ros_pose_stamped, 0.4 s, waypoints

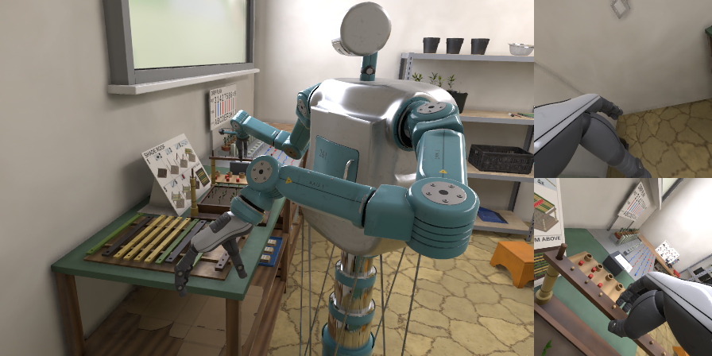R 86 -788 992, -2 -2 -100, -51 -86 3, 27, tips 15 26 125, 22 68 127, 4 68 126. L 515 211 1052, 0 0 -100, -100 0 0, 96, tips 15 12 123, 21 -106 124, 4 -106 125. Base. Camera 677 797 1456, -39 -86 -32, -91 41 3
right_pose: {position: {x: 0.0855, y: -0.7877, z: 0.9921}, orientation: {x: 0.964, y: -0.264, z: -0.008, w: 0.013}}
right_gripper: {position: 0.0266}
right_thumb: {thumb_x: 0.0148, thumb_y: 0.0259, thumb_z: 0.1253}
right_index: {index_x: 0.0220, index_y: 0.0677, index_z: 0.1267}
right_middle: {middle_x: 0.0035, middle_y: 0.0675, middle_z: 0.1263}
left_pose: {position: {x: 0.5146, y: 0.2111, z: 1.0519}, orientation: {x: 0.707, y: -0.707, z: 0.000, w: 0.000}}
left_gripper: {position: 0.0960}
left_thumb: {thumb_x: 0.0152, thumb_y: 0.0120, thumb_z: 0.1231}
left_index: {index_x: 0.0212, index_y: -0.1057, index_z: 0.1242}
left_middle: {middle_x: 0.0041, middle_y: -0.1062, middle_z: 0.1253}
base: {forward: 0.0000, left: 0.0000, turn_left: 0.000}

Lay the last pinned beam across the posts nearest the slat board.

right_pose: {position: {x: 0.0855, y: -0.7877, z: 0.9961}, orientation: {x: 0.964, y: -0.264, z: -0.004, w: 0.011}}
right_gripper: {position: 0.0296}
right_thumb: {thumb_x: 0.0148, thumb_y: 0.0251, thumb_z: 0.1242}
right_index: {index_x: 0.0209, index_y: 0.0693, index_z: 0.1257}
right_middle: {middle_x: 0.0035, middle_y: 0.0697, middle_z: 0.1261}
left_pose: {position: {x: 0.5141, y: 0.2108, z: 1.0519}, orientation: {x: 0.707, y: -0.707, z: 0.000, w: 0.000}}
base: {forward: 0.0000, left: 0.0004, turn_left: 0.000}
